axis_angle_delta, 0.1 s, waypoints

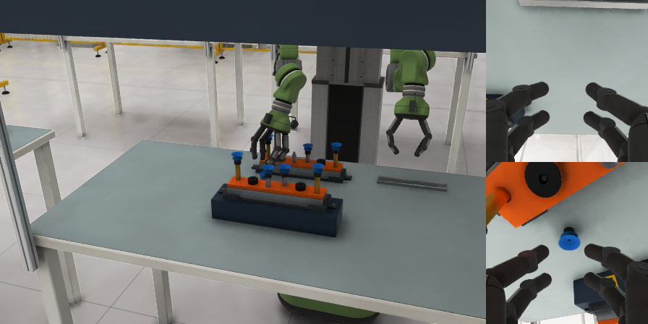R 549 -149 78, 37 -21 -90, 50 87 0, 38, tips 18 -27 147, 18 27 146, -18 27 147, -18 -27 147. L 543 260 147, 42 0 -91, 0 100 0, 40, tips 19 28 147, 18 -28 146, -18 -28 146, -18 28 146. Base. Camera 1905 266 726, -85 -31 -42, -33 94 -3

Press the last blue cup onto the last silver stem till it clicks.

right position: 0.0 0.1 0.1; rotation: -0.49 -0.84 -0.23 0.1; thumb: 0.0 -0.1 0.0; middle: 0.0 0.0 0.0; ring: 0.0 0.0 0.0
left position: -0.1 0.0 0.0; rotation: -0.38 -0.36 -0.85 0.5; gripper: 4.0; index: 0.0 0.0 0.0; middle: 0.0 0.0 0.0; ring: 0.0 0.0 0.0
base: 0.0 0.0 0.0
